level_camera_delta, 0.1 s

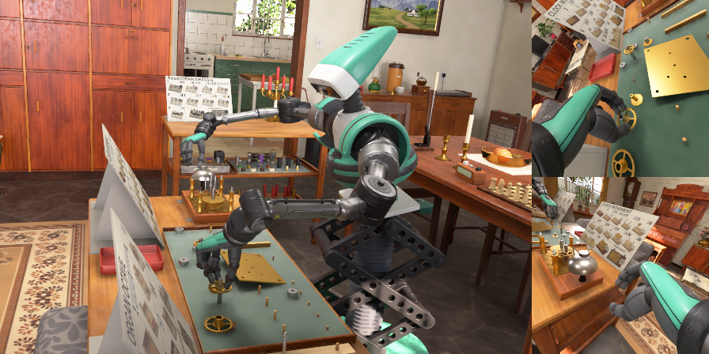R -228 498 1861, 12 85 -51, -63 -33 -70, 36, tips 15 21 124, 24 72 125, 7 72 126, -10 41 66, -21 40 59. L -58 529 1019, -1 100 0, 71 0 -71, 26, tips 15 -26 124, 24 -67 126, 6 -67 126, -10 -40 66, -22 -39 59. Base. Camera 595, 2 27 96, 100 -8 0

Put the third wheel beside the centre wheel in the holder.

R500500500500500500499t500500500m500500500l499500499 L500500500500500500491t500496500i500506500m500505500r500500500l500500500 B500500500
